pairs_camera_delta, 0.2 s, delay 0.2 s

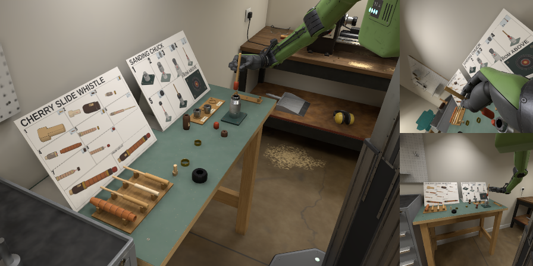R 149 -253 1335, -33 51 -80, -94 -19 27, 4, tips 15 37 124, 24 55 126, 7 57 125, -10 44 56. Base. Camera 741, 2 -84 -55

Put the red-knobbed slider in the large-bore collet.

position x=+1 y=+12 z=+2 rotation rx=+0.3 ry=+0.8 rz=+1.0 grip=-4 thumb thumb_x=+2 thumb_y=+21 thumb_z=-8 index index_x=-3 index_y=-12 index_z=-5 middle middle_x=-1 middle_y=-10 middle_z=-5
